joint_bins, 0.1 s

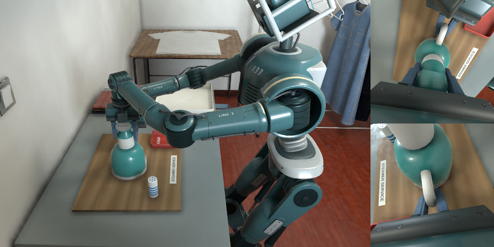R joints 59 20 -61 61 -90 71 -63, 566 -37 58, -2 62 -79, 100 3 0, 18. L joints 81 11 -73 64 -105 98 -32, 563 52 168, 1 -1 -100, -99 -13 -1, 57. Torso joints 399. Base. Camera 324 1004 794, 2 -86 -52, -100 -3 0

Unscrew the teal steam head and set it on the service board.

128 128 128 128 128 128 128 0 127 128 130 129 126 128 168 110 128 128 128 128
